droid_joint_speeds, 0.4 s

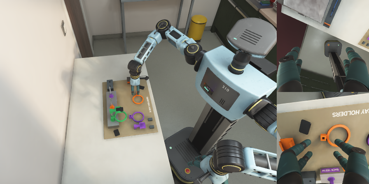R joints 67 96 -92 117 -100 67 141, 336 -429 63, 0 0 -100, 47 88 0, 58, tips 19 -37 131, 19 37 131, -19 37 131, -19 -37 131. L joints 134 56 -114 102 -64 98 -47, 442 265 356, 0 0 -100, 0 -100 0, 112, tips 19 66 131, 19 -66 131, -19 -66 131, -19 66 131. Torso joints 779. Base. Camera 741 283 1066, -32 -53 -78, -86 52 0

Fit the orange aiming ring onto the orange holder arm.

[-0.10, -0.12, -0.09, -0.13, -0.08, -0.17, 0.05, 0.71, 0.000, 0.035, 0.000, 0.000, -0.034, 0.000, 0.000, -0.034, 0.000, 0.000, 0.034, 0.001, 0.00, 0.00, 0.00, 0.00, 0.00, 0.00, 0.00, 0.00, 0.000, 0.000, 0.000, 0.000, 0.000, 0.000, 0.000, 0.000, 0.000, 0.000, 0.000, 0.000, 0.000, 0.000, 0.000, 0.000]
